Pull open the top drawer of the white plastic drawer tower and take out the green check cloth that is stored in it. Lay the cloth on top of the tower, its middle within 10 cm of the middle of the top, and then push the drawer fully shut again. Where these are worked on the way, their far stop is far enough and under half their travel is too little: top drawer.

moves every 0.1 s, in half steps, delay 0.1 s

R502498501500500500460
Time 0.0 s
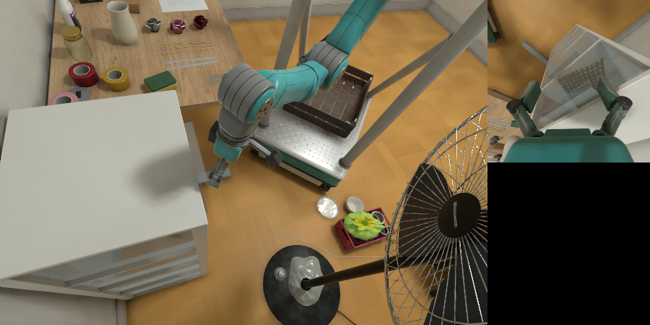C559 R503630324490599497461493408096

R500498503498502503460
R501498506491506509460
R500498510484510515500
R499502514480514520467
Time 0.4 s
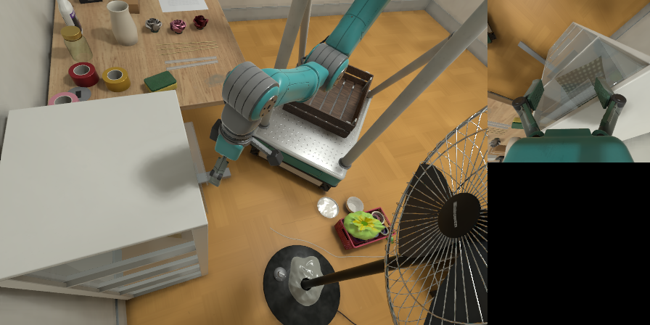C559 R503630325483598491457485411070

R501502516478516524500
R501502516475516524500
R501502516475516524500
R498500516477518525500
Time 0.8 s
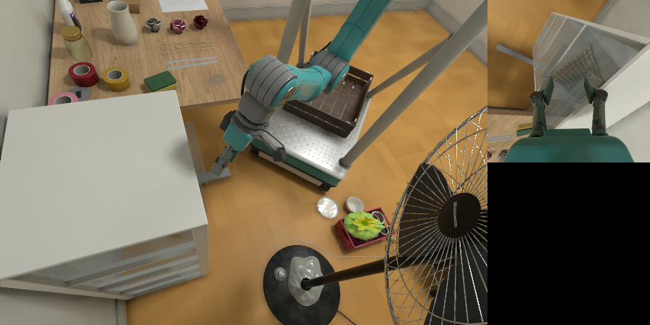C559 R502631329464591477452461421055

R501500516477518525500
R500502517475516524500
R500502517475516524500
R501500516477516525500
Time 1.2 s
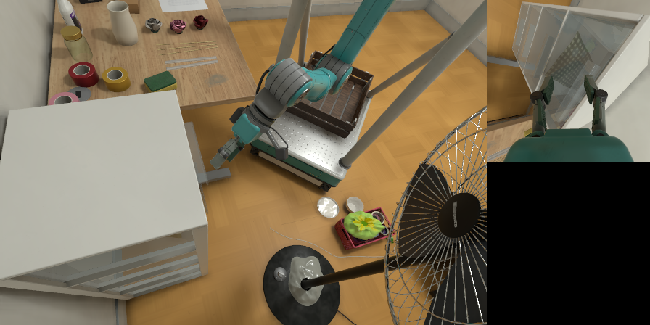C559 R502631332445577468451439437055

R501500516477516525500
R500500517477516525500
R500500517477518525500
R500500517475518524500
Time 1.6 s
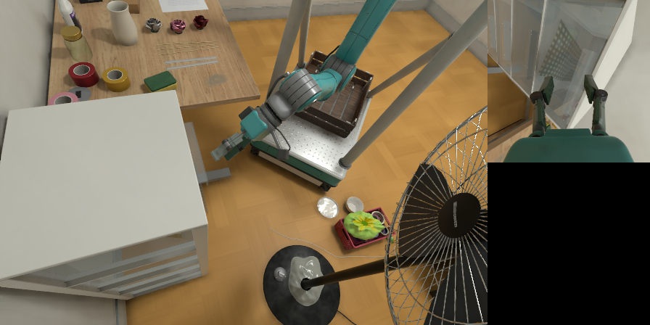C559 R502631336428559464457421456055

R501500516475516524500
R500500517477516525500
R501502518477516525500
R501502518477518525500
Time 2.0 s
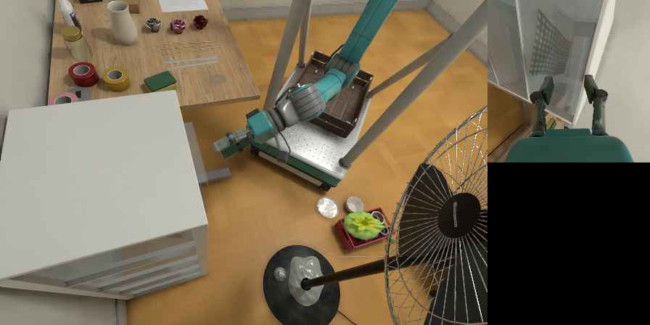C559 R502632339414538465469408476055

R489502515477518525500
R474504508478516524500
R460506501483510517500
R447508491
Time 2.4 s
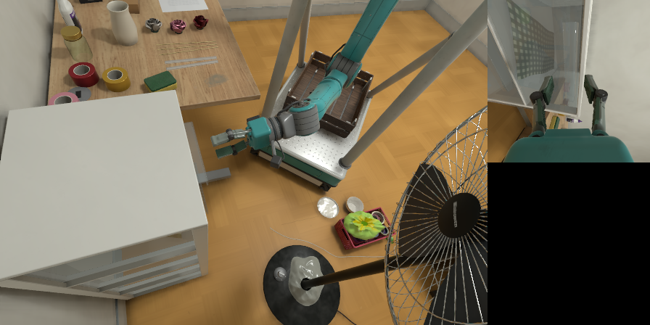C559 R496633340406518470483402494055

R446508486
R457506488
R475502494
R491498499
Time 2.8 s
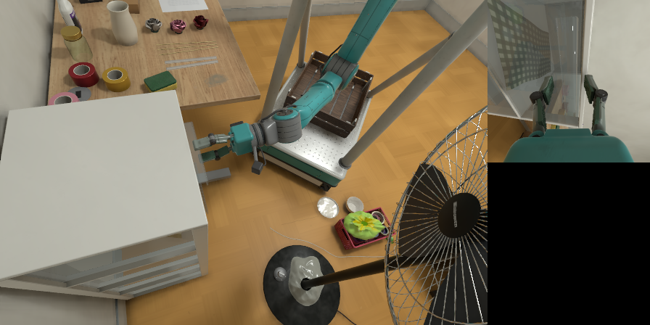C559 R487635338406517471483402495055

hold
R502498501500500500460
R502498501500500500460
R502498501500500500460
hold
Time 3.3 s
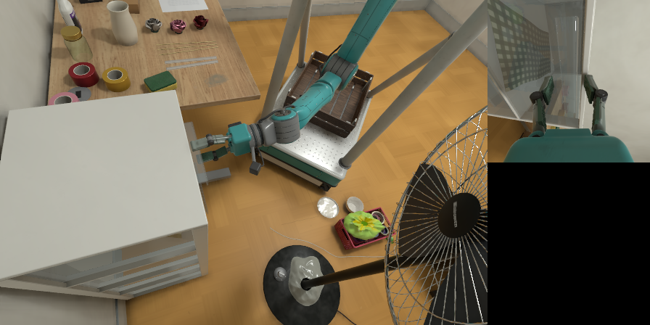C559 R487635338406517471483402495055

hold
R500496503500500500460
R500496503500500500466
hold
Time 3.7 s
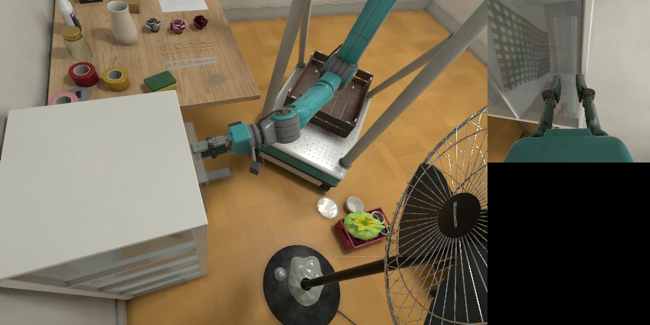C559 R487635338406517471484401495026

hold
hold
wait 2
R521500508
R547500517
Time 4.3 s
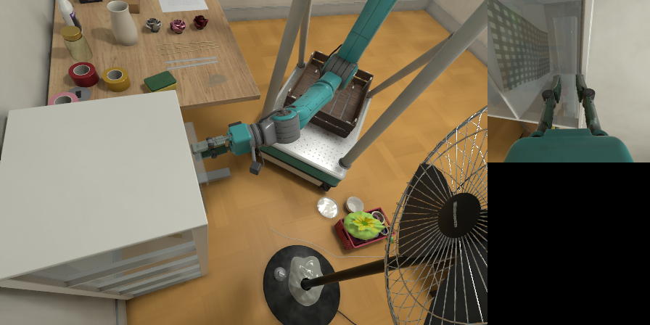C559 R488635338406516471484401495026

R572500523
R586500528
R594500531
R596500531
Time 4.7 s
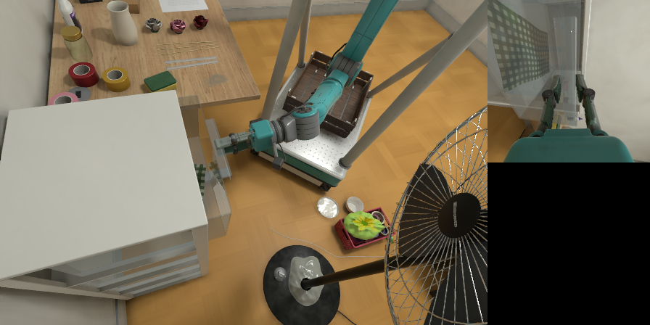C559 R506635343406516471485401495026

R596500531
R596500531
R595500532
R595500532
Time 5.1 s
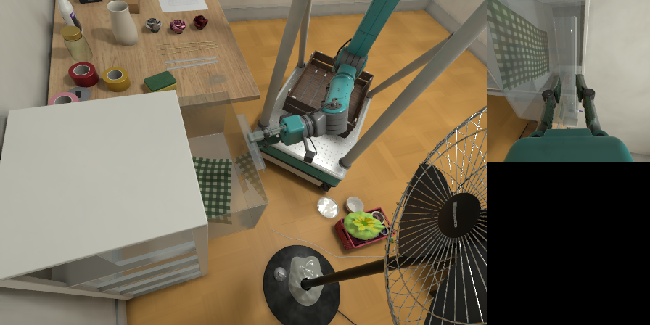C559 R527635350406516471485401495026

R595502532
R595502532
R592502530
R585500529
